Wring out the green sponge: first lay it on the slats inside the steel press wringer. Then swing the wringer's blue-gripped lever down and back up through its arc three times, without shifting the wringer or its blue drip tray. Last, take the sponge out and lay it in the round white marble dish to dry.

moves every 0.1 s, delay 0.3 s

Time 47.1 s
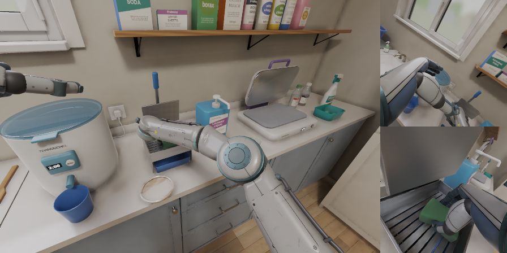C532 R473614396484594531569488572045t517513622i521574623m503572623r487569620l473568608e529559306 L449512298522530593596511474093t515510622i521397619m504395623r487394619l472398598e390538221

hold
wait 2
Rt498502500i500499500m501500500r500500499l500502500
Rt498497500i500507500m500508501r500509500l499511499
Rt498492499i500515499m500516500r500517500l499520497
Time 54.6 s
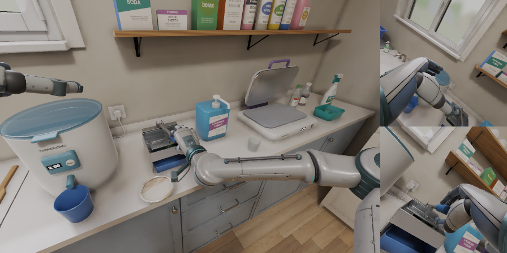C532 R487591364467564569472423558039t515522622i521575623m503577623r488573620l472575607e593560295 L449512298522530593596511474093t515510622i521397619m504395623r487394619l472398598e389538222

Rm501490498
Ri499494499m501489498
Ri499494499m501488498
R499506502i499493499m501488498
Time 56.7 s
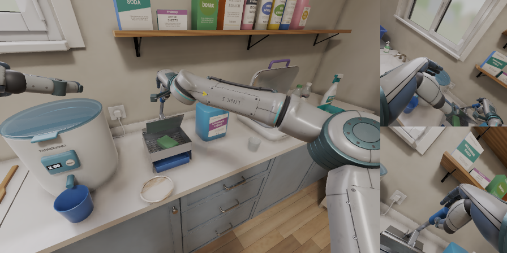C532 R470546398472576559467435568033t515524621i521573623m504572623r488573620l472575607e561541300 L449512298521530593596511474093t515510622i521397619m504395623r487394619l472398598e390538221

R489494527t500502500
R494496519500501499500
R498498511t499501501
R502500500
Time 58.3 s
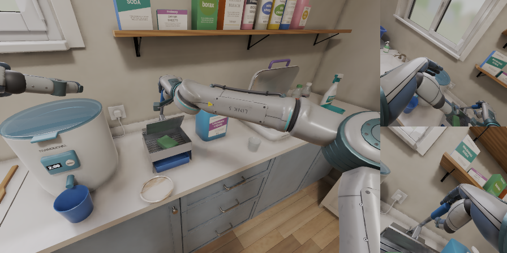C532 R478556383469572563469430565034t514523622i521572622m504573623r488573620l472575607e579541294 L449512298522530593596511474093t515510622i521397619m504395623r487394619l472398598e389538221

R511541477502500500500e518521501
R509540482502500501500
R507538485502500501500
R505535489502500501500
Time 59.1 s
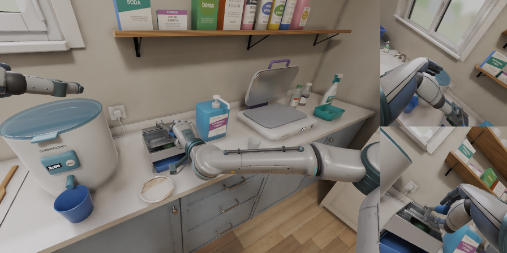C532 R486588364467565568472424559036t514523622i521573623m503575623r488573620l472575607e592556294 L449512298522530593596511474093t515510622i521397619m504395623r487394619l472398598e389538221

R500515501i499496499m501492498
Ri499495499m501491498
Ri499494499m501489498
Ri499493499m502488498
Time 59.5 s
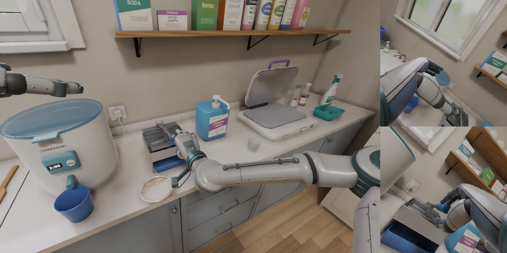C532 R487594363466563570473422557040t514523622i521576623m503579624r488573620l472575607e592558296 L449512298522530593596511474093t515510622i521397619m504395623r487394619l472398598e389538222

Rm502487498
Ri499493500m502486498
R499500503497500499500i499493500m501486498
R498489504497500498500i499493500m501486498e501494497
R496475508497500498500i499494499m501487497e499490496
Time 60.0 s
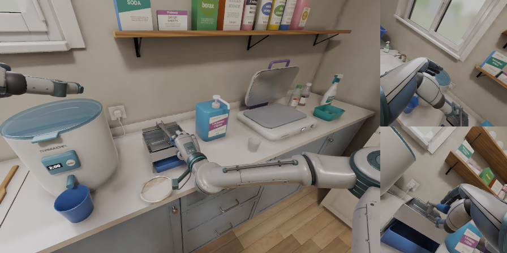C532 R487594363466563570473422556038t514523622i521575623m504577623r488573620l472575607e592558296 L449512298522530593596511474093t515510622i521397619m504395623r487394619l472398598e389538222

R495462512496500498500m501489497
R493455515497500498500i500501500m500494498
R491454517497500499500i501504501m499505501
R489455522497500499500i501505500m499509502
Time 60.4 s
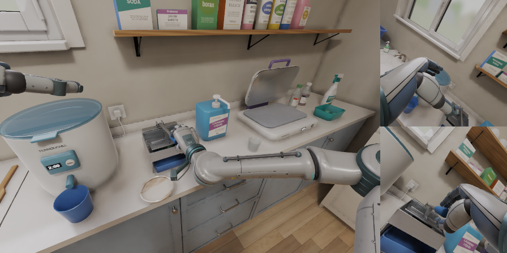C532 R486584366468567567471425560028t514522622i520567622m505564621r488573620l472575607e591553294 L449512298522530593596511474093t515510622i521397619m504395623r487394619l472398598e390538221

R488458525498500499500t501505499i501503500m499509502e481483502
R487461529498500499500t501507499e478485504
R486464531497500499500e473485505
R485467533498500499500t500508499e469487506
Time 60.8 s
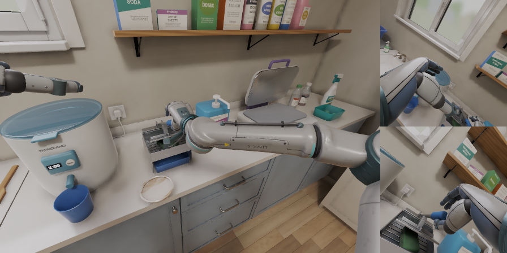C532 R481563376469570564470429564039t515518622i521572623m504571623r488573620l472575607e584544293 L449512298522530593596511474093t515510622i521397619m504395623r487394619l472398598e390538221

R483470536498500499500t500508499e464491508
R482475539498500499500t500508499e460496511
R482479540498501499500t500507499e456502512
R482482541498501499500e452508513
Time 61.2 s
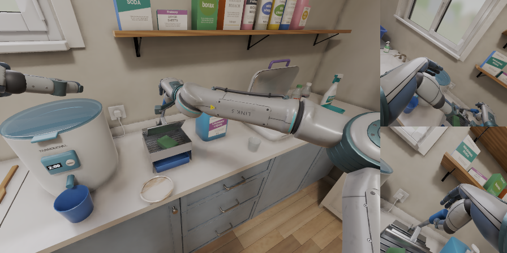C532 R474551389470574561468432566036t515521622i521573623m504572623r488573620l472575607e570539296 L449512298521530593596511474093t515510622i521397619m504395623r487394619l472398598e390538222

R483486539498501499500e448515513
R486490534499501499500
R489493528t500503499
R493495520t500502499
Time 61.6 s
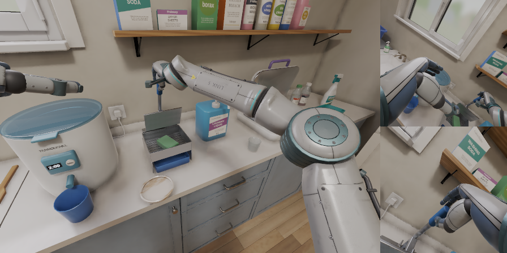C532 R466543405472577557467436570033t515525622i521573623m504572623r488573620l472575607e549542302 L449512298521530593596511474093t515510622i521397619m504395623r487394619l472398598e390538221

R497498512501500500500
R502500502t500501500
R506502491t499501500
R511503481502501501500t499499500
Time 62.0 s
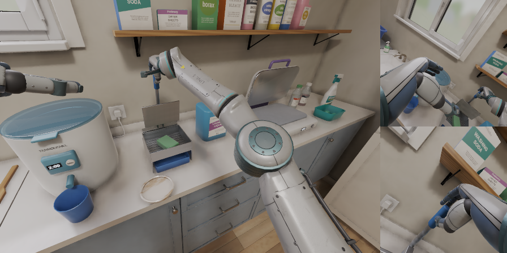C532 R463541413472578556466437570032t516525621i521573623m504572623r488573620l472575607e532549303 L449512298522530593596511474093t515510622i521397619m504395623r487394619l472398598e390538221

R514506473t500497501
R517511465502500501500i499500500
R519516460502499501500
R520521459501499502500t500499500i499499500
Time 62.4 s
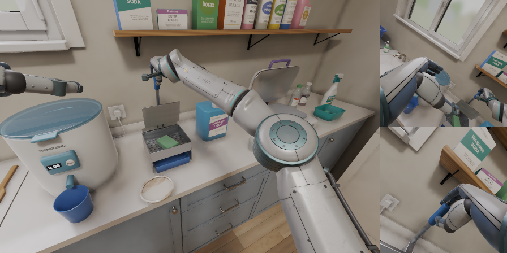C532 R467543404473576559467435568034t515524622i522573623m504573623r488573620l472575607e549541301 L449512298522530593596511474093t515510622i521397619m504395623r487394619l472398598e390538221

R519525461501500502500
R517528464502500501500e538506491
R515531466502500501500e535511493
R514534468501500501500e530513495
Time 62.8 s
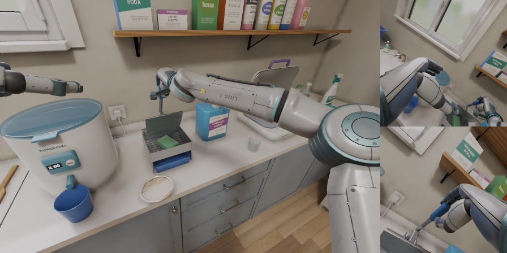C532 R476552387470572563469431565035t515523622i521573623m504573623r488573620l472575607e570536295 L449512298522530593596511474093t515510622i521397619m504395623r487394619l472398598e389538221

R514536471502500501500
R512539474502500501500
R511543476502500501500
R509541481502500501500
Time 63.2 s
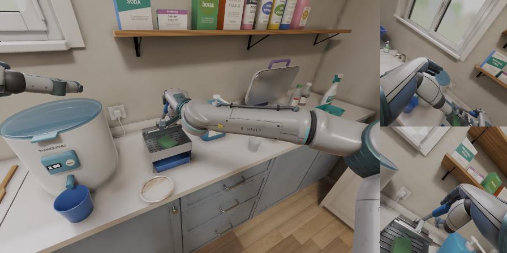C532 R482567373469569565470427562035t515523622i520572623m504573623r488573620l472575607e584542292 L449512298522530593596511474093t515510622i521397619m504395623r487394619l472398598e390538221

R507539486502500500500
R505536489502500500500e506518506
R503531492501500501500i501500500
R503527495
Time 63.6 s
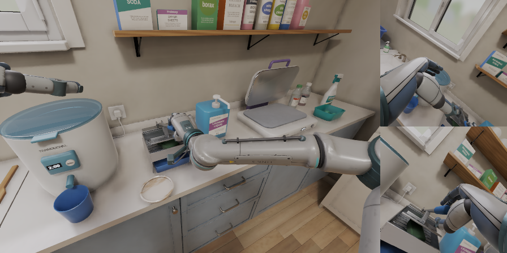C532 R486582366468566568471425560035t515523622i520572623m504573623r488573620l472575607e590549293 L449512298522530593596511474093t515510622i521397619m504395623r487394619l472398598e390538221

R502524497500500500500m501497500
R500519499m501495499
R500516501i499496500m501492499
R499513502499500499500i499495500m501490499
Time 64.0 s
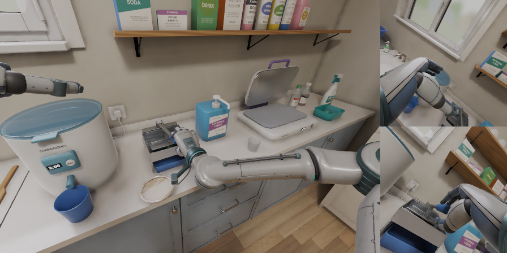C532 R487592363467564569473423558039t515523622i522575623m503578624r488573620l472575607e591555295 L449512298522530593596511474093t515510622i521397619m504395623r487394619l472398598e389538222

Ri499494500m501489499
R499509503i499493499m502488498
Ri499493499m502487497
Ri499493499m502486497
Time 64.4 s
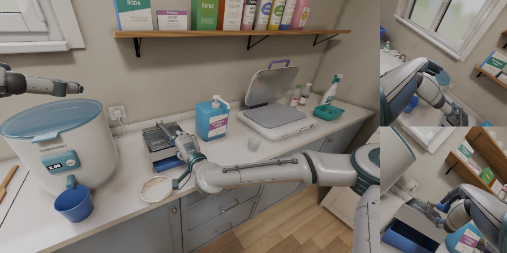C532 R487594363466562571473422556039t515523622i522576623m503579624r488573620l472575607e591556296 L449512298522530593596511474093t515510622i521397619m504395623r487394619l472398598e389538222

R499506503i499492499m501485497
R498497504497500498500m501485497
R497485506496500498500m501485497
R496471509496500498500i499494500m501486497
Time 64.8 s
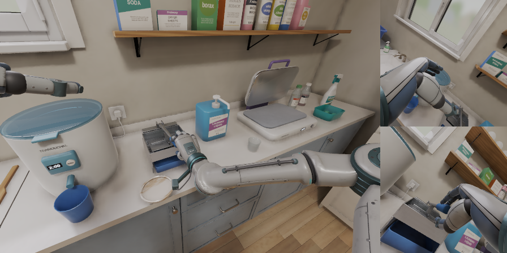C532 R487594363466562571473422556038t515523622i522574623m504577623r488573620l472575607e591556296 L449512298522530593596511474093t515510622i521397619m504395623r487394619l472398598e389538222

R494459512496500498500i499497500e496484494
R492453516497500499500i500502500m501495498e493482495
R491454520497500499500i500505500m500507501e488479496
R489455524497500499500m499510502e483478498
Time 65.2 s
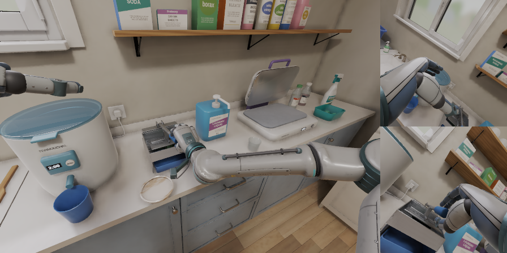C532 R486583366468567567471426560028t515522622i520567623m505562621r488573620l472575607e590550293 L449512298522530593596511474093t515510622i521397619m504395623r487394619l472398598e390538221

R487458526498500499500t500505499m499509502e479481500
R486461529498500498500t500507499e475484503
R485465532498500498500m500502501e471486505
R484468535498500499500t500508499
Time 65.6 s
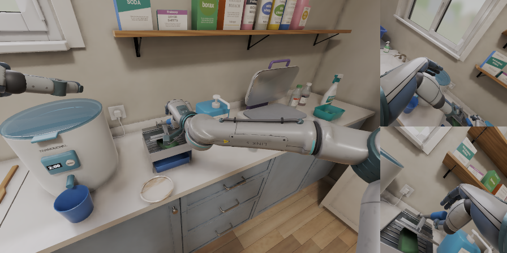C532 R481564376469570564470429564038t515518622i521572623m504570622r488573620l472575607e583541292 L449512298522530593596511474093t515510622i521397619m504395623r487394619l472398598e390538221

R483473537497500499500t500508499
R482476540t500508499
R482479541498501499500
R482483541498501499500
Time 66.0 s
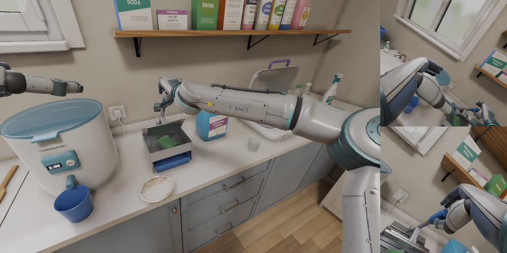C532 R474550390471574560468433567036t515521622i520572623m504572623r488573620l472575607e568536295 L449512298521530593596511474093t515510622i521397619m504395623r487394619l472398598e390538221

R483486538499501499500
R486491532499501500500
R490494525500500500500
R495497517t500502499
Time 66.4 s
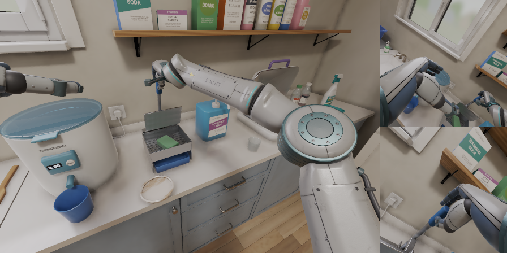C532 R466543406473577557466436570032t515525622i520572623m504572623r488573620l472575607e546541301 L449512298521530593596511474093t515510622i521397619m504395623r487394619l472398598e390538221

R498499511501501500500
Rt499501500
Rt499500500
hold
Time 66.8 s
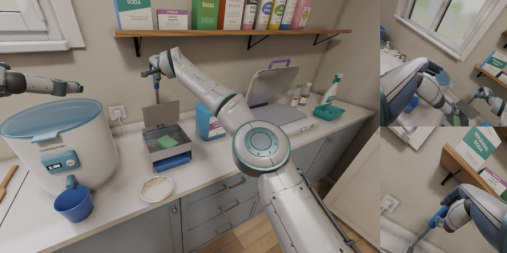C532 R462541414473578556466437570032t516525621i520572623m504572623r488573620l472575607e531549303 L449512298522530593596511474093t515510622i521397619m504395623r487394619l472398598e390538221

Rt499500500
Rt499491500i501509500m500509500r500508500l500507499
Rt499477500i500517500m500517500r500516501l500517496
Rt499470499i500520499m500523500r500520500l501516495
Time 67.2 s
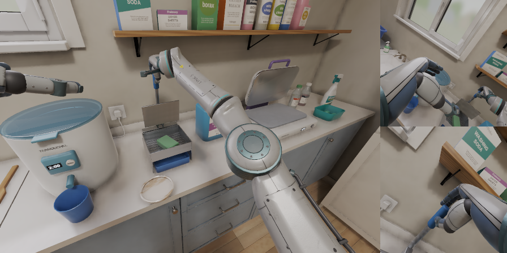C532 R463541414473578557467437570034t515523622i521572623m504573623r488573620l472575607e530549302 L449512298522530593596511474093t515510622i521397619m504395623r487394619l472398598e390538221

Rt500481499i500516498r500515499
Rt501493499i500510498m500509499r500510499l499508497
Rt501501501l499505498
Rt500501501
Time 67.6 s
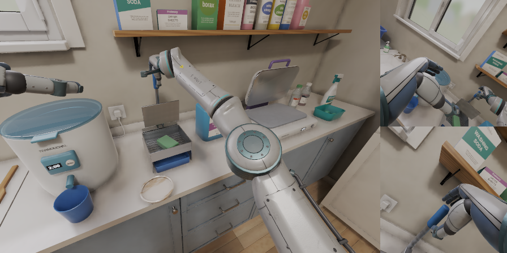C532 R463541414473578557467437570082t514496621i521593622m504595623r488593620l473592603e530549302 L449512298522530593596511474093t515510622i521397619m504395623r487394619l472398598e390538221

Rm500501500r500501500
R501497498
R503487492
R507480485499501500500
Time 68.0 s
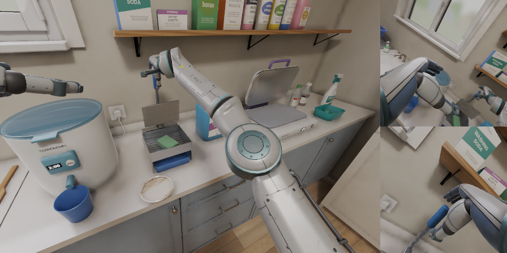C532 R463541414473578557467437570086t515497622i521597621m504598623r488598619l472597601e530549302 L449512298522530593596511474093t515510622i521397619m504395623r487394619l472398598e390538221

R512482475497504502500
R515493469494507503500
R517509467491510504500
R516523469490512505500
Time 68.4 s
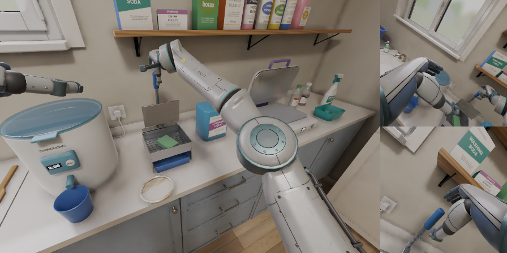C532 R467535406474579556471438573086t515497622i521598621m504598623r488599619l472597601e539541300 L449512298522530593596511474093t515510622i521397619m504395623r487394619l472398598e390538221

R514530473489513505500
R512533477489513505500
R509535482489513505500
R507537487489514505500
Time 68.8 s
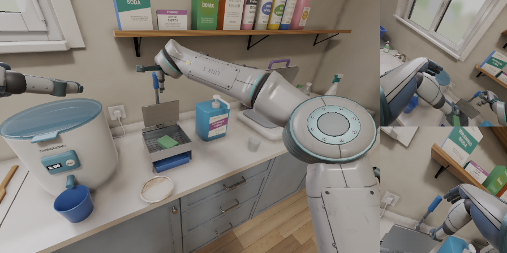C532 R473543394477583550487446583086t515497622i521598621m504598623r488599619l472597601e553531293 L449512298522530593596511474093t515510622i521397619m504395623r487394619l472398598e389538221

R504540491489514505500
R502541495489513505500
R501543498489513505500
R501544500489513505500
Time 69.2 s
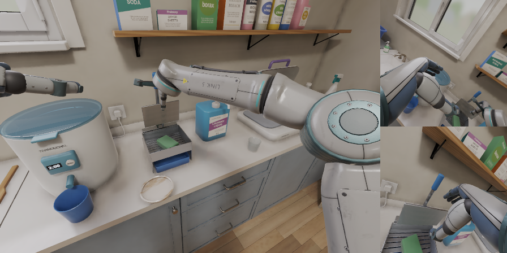C532 R476559388479589541510460591086t515497622i521598621m504598623r488599619l472597601e554529291 L449512298522530593596511474093t515510622i521397619m504395623r487394619l472398598e390538221

R500544501490513505500
R500542502491513505500
R500539502491512504500
R500533502492510503500
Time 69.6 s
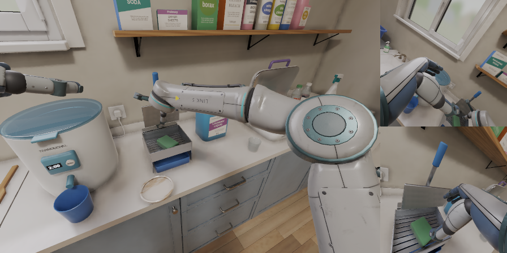C532 R477580387478593530533478592086t515497622i521598621m504598623r488599619l472597601e549533295 L449512298522530593596511474093t515510622i521397619m504395623r487394619l472398598e390538221

R500526501494507503500
R500520501496505502500
R500511501498503501500
hold
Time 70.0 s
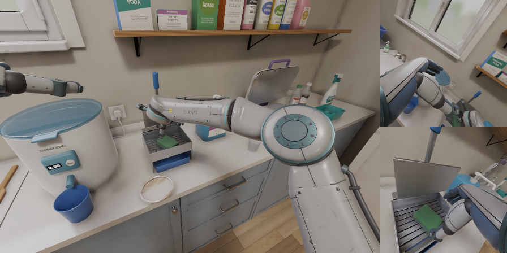C532 R477593388477595523546489588086t515497622i521598621m504598623r488599619l472597601e544538299 L449512298522530593596511474093t515510622i521397619m504395623r487394619l472398598e390538221

hold
R500501500
R497509506500501500500
R494518512
R493524514
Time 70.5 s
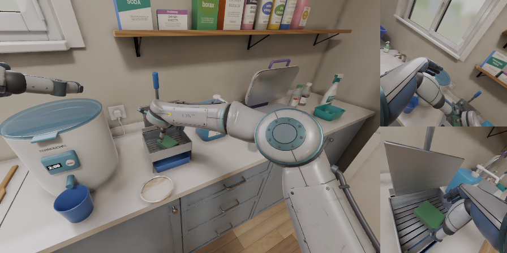C532 R477596388477595522548491587086t515497622i521598621m504598623r488599619l472597601e543540300 L449512298522530593596511474093t515510622i521397619m504395623r487394619l472398598e390538221

R495527511
R497526506
R499523503
R500517502
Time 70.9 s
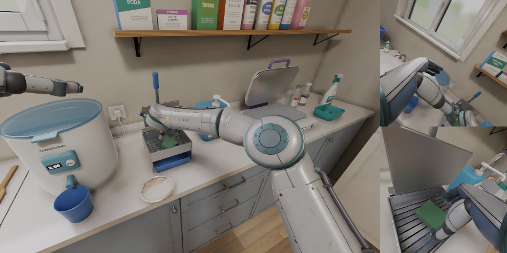C532 R475604392477595522549492587086t515497622i521598621m504598623r488599619l472597601e539547303 L449512298522530593596511474093t515510622i521397619m504395623r487394619l472398598e390538221

R500514501
R499507500
hold
R500500500
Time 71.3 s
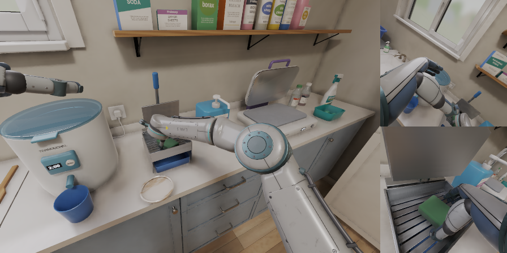C532 R474613394477595522549492587086t515497622i521598621m504598623r488599619l472597601e537551305 L449512298522530593596511474093t515510622i521397619m504395623r487394619l472398598e390538221

hold
Rt500505500i500498501m500493501r500494500l500496502
Rt500511500i500492502m500487500r500488500l500491504
Rt500511500i500491502m500488500r500489500l500490504
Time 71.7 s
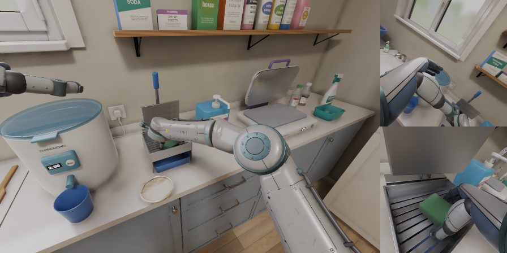C532 R474614394477595522549491587086t515497622i521598621m504598623r488599619l472597601e537551305 L449512298522530593596511474093t515510622i521397619m504395623r487394619l472398598e390538221

Rt500510500i500489502m500489500r500489500l500490503
Rt500508500i500488501m500495500r500490500
Rt500507500i500489500m500495500r500496500
Rt500507500m500495500r500496500
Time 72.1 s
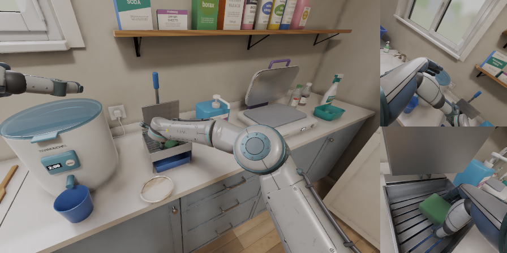C532 R474614394477595522549491587064t515508622i521588623m504585623r488586620l472586605e537551305 L449512298522530593596511474093t515510622i521397619m504395623r487394619l472398598e390538221

Rt500502500i500503500m500499500r500498500l500498501
R500498500t501502499i500501500m500497499r500496500l501495501
R501486499i500499500m500496499r500496500l501495501
R502472496
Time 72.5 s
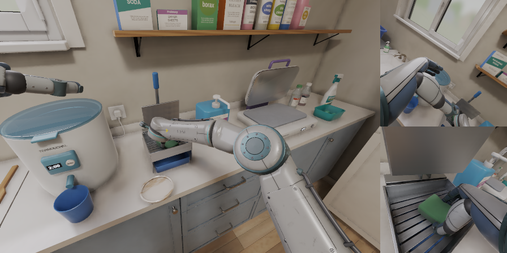C532 R474614394477595522549491587056t515511623i521583623m504581623r488579620l472582606e537551305 L449512298522530593596511474093t515510622i521397619m504395623r487394619l472398598e390538221

R505461488m500497500
R508459479500497500500
R506470472500490500500i500498500
R503488468499484500500t499503500
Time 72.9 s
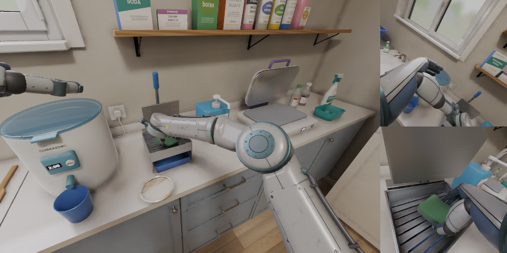C532 R474607393477595522549491587055t516511622i521583623m504579623r488576620l473577607e540545303 L449512298522530593596511474093t515510622i521397619m504395623r487394619l472398598e390538221

R500498469499481500500
R498502472499481500500i500498500m500498500r500498500l500499500
R496503472499481500500t500503499i500497500m500497500l500498500
R496503472500481500500t500504499m500496500r500497500
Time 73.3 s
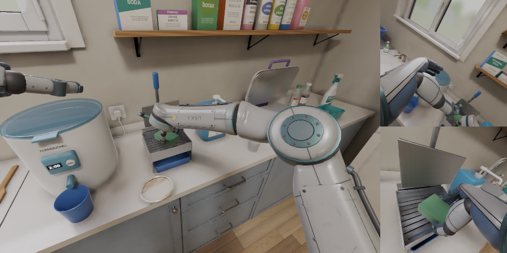C532 R476596380474595519534491594054t516511622i521583623m504579623r488576620l473577607e553537298 L449512298522530593596511474093t515510622i521397619m504395623r487394619l472398598e389538221

R495503473500481500500i500497500
R494504473499481500500
R493505474499481500500i500497500l500499500
R492505475499481501500t499503499i500496500m500497499r500498499
